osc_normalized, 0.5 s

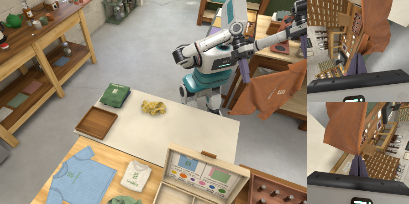R 500 -160 1348, 74 0 -67, 67 0 74, 3. L 495 183 1413, 74 -10 -67, -67 0 -74, 3. Base. Camera 1027 -825 2018, -61 20 -76, 31 95 0

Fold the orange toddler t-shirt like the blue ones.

[0.001, -0.002, 0.000, 0.000, 0.000, 0.000, 0.94, 0.000, 0.000, 0.000, 0.000, 0.000, 0.000, 0.93, 0.026, -0.006, -0.481]
